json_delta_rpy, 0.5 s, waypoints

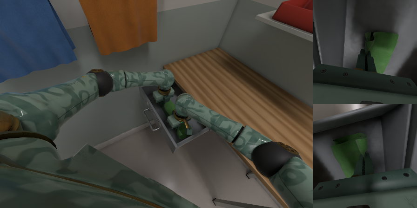R 445 54 708, -3 3 -100, -80 59 4, 3. L 549 184 706, -5 3 -100, 80 -60 -6, 3. Base. Head 26 54. Camera 157 32 1301, 52 25 -81, 44 -90 0

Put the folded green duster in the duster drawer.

{"right": {"position": {"x": -2.7, "y": 0.3, "z": 0.2}, "grip": 0.27}, "left": {"position": {"x": -1.5, "y": 1.7, "z": 0.7}, "grip": 0.33}}
